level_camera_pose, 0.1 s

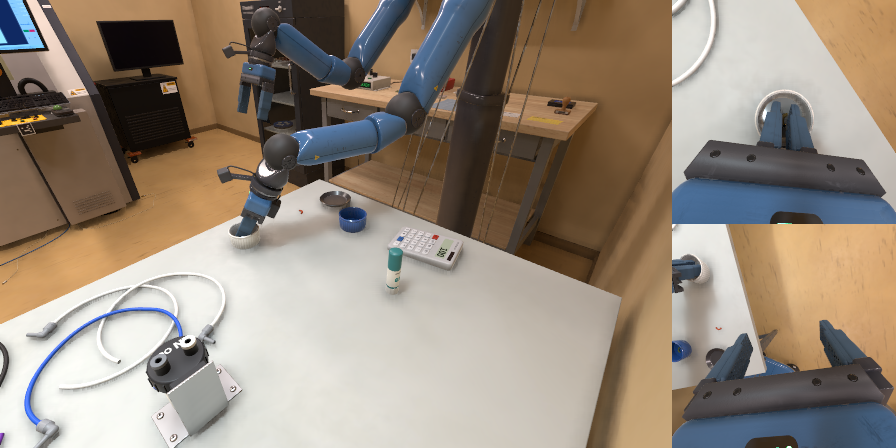R -242 222 940, -26 94 -24, -70 -1 71, 94. L -225 422 623, -50 87 -2, -4 0 100, 12. Camera 447, -1 54 84, 100 2 0
R440555485474594476430499571094 L444606406450587498496500600012

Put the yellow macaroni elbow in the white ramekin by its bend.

L444605406
